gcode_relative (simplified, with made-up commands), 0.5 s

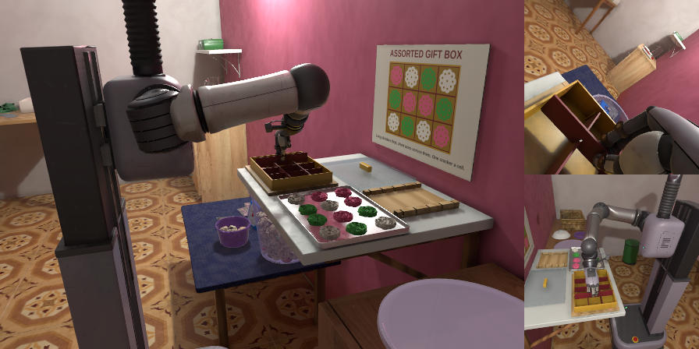R 399 227 47, -2 7 -100, -4 100 7, 0, tips 12 33 105, 21 44 106, 5 44 105, -8 35 50. Base. Camera 102 -879 382, 20 93 -32, 97 -22 -4

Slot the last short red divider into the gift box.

G91 G1 X0.4 Y0.0 Z-13.8 A0.0 B0.0 C-0.2 S0.2
